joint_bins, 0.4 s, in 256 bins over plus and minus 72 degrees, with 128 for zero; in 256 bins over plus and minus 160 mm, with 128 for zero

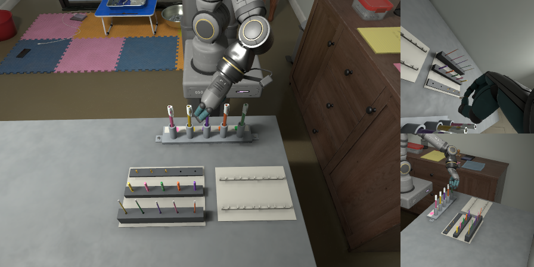R joints -65 0 -50 122 -56 56 75, 438 -31 156, -12 -35 -93, 83 -55 10, 0, tips 14 31 90, 16 45 92, 6 36 60. Torso joints 527. Base. Camera 839 -30 602, -62 -1 -79, 0 100 -2

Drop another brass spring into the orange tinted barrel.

121 113 143 141 123 142 140 0 128 128 128 128 128 128 128 128 128 128 128 128 128
